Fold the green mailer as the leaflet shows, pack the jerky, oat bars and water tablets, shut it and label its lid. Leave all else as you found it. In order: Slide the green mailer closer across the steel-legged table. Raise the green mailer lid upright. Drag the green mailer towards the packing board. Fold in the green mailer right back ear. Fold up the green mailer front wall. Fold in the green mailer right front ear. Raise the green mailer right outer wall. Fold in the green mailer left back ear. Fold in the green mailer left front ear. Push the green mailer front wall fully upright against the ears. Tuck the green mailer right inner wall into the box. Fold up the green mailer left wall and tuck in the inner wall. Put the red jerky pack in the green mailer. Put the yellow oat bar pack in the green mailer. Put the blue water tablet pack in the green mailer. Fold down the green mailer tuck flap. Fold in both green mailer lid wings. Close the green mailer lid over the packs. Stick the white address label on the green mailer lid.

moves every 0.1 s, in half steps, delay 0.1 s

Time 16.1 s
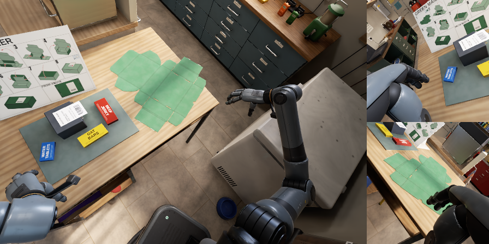C563 R602668350501600499415501553096t517487622i529606624m506607625r482607621e635648257 L427656261499600501585501447096t517513622i529394623m506393625r482393621e436606158

hold
Lt507496501i500497499m500499500
Lt537474501i501488494m500491498r500496499
Lt558444488i503473483m500475493r499487495
Lt551418468i504468476m500467487r497473485
Lt513411454i503476481m500470484r497470480
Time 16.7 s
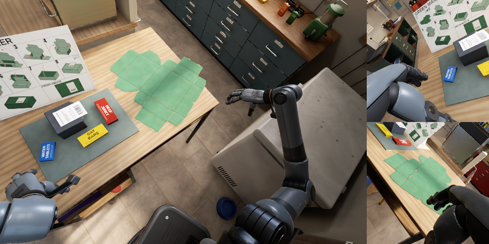C563 R602668350501600499415501553096t517487622i529606624m506607625r482607621e635648257 L427656261499600501585501447084t565478619i531378616m506376621r481384618e436606158

Lt484434462m500479484
Lt481468481i501494494m500490491r499491492
Lt490491496m500499499r500497497
Lt496504508i499505504m500531518r501511509
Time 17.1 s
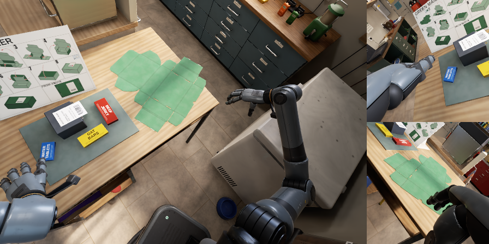C563 R602668350501600499415501553096t517487622i529606624m506607625r482607621e635648257 L427656261499600501585501447029t564401576i533361601m506350604r478359600e436606159

Lt490511514i498513511m500584513r506558521
Lt481517516i497527518m500603471r509597494
Lt475517511i498521514m500574443r507588453
Li498514508r503546440
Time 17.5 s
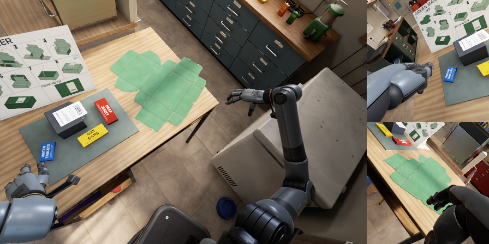C563 R602668350501600499415501553096t517487622i529606624m506607625r482607621e635648257 L427656261499600501585501447000t550413591i531379615m506449603r486438612e436606158

Lt490505501i499507503r500509462
Lt497503501m500500493
Lt499502500r500500496
L503500500501500498500
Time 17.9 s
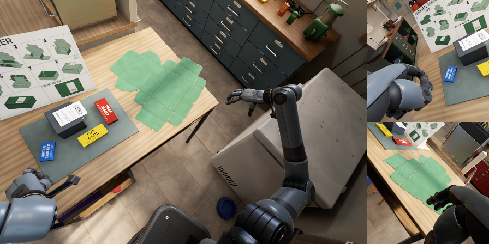C563 R602668350501600499415501553096t517487622i529606624m506607625r482607621e635648257 L427656261499600501585501447000t536422594i530390620m506460566r487463561e436606158

L510504504504498493500t499501500
L523508507512496484500
L538510512518494473500e496514489
L553510515523492462500e495522482
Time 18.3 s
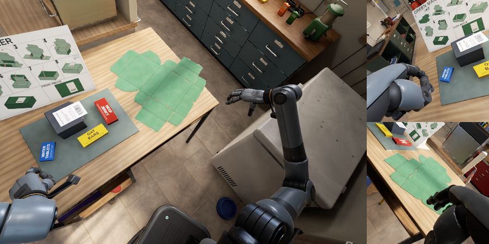C563 R602668350501600499415501553096t517487622i529606624m506607625r482607621e635648257 L431657263508599507586497448000t535423594i530390620m506460565r487463559e435608157

L568504517529486448500e494528479
L578494520535480435500e494534471
L582480521537476424500e495542464
L579458519539468412500e496546465
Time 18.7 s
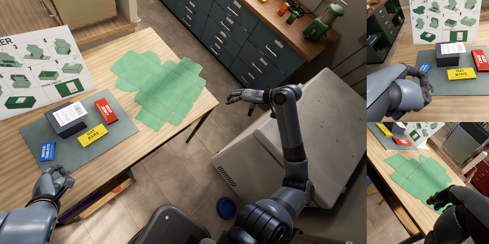C563 R602668350501600499415501553096t517487622i529606624m506607625r482607621e635648257 L448656268545583532585472455000t535423594i530390620m506460565r487463559e434615152

L570438514539460401500e498552456
L553418509536456388500e501552450
L526404501533452377500e505554446
L491396492529448369500e510558443
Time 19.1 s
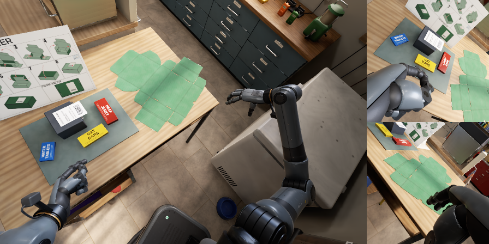C563 R602668350501600499415501553096t517487622i529606624m506607625r482607621e635648257 L463639272571520567555426463000t535423594i530390620m506460565r487463559e434626141

L455396482526446361500e516560439
L420412467521446354500e520556438
L391436455518446349500e524552436
L371466444515448346500e528548434
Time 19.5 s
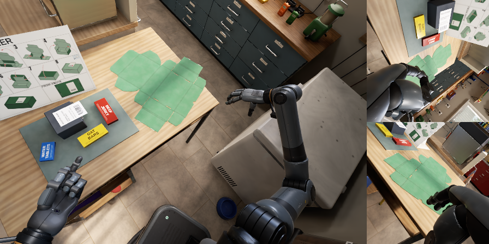C563 R602668350501600499415501553096t517487622i529606624m506607625r482607621e635648257 L449616268519452585479413455000t535423594i530390620m506460565r487463559e438636128

L361500432515450343500
L363536420515450346500
L375568412514450350500
L396594409513450355500
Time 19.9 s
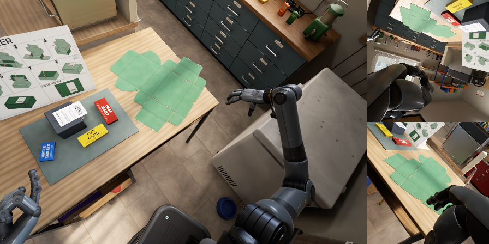C563 R602668350501600499415501553096t517487622i529606624m506607625r482607621e635648257 L417619251435474571432480430000t535423594i530390620m506460565r487463559e445644113

L421612408512450365500
L447622409510450373500
L473624413508450385500e537514455
L494620415504452395500e535512459
